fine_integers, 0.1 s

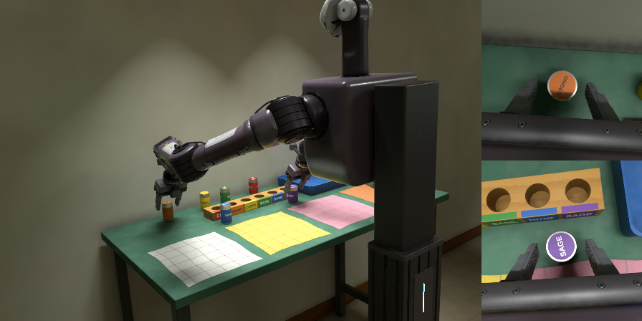R 528 -167 886, 50 0 -87, -1 -100 0, 66. L 707 301 888, 50 0 -87, -2 -100 -1, 67. Base. Camera -772 928 1412, 81 -53 -23, -56 -83 -6
52798,-16748,88615,-30347,115,-8075,6599,70678,30104,88791,-30323,269,-8078,6727,0,0,0

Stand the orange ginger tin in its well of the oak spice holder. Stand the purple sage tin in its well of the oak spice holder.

53303,-16720,87710,-30327,114,-8109,6599,71202,30111,87782,-30304,263,-8112,6727,-11,2,0
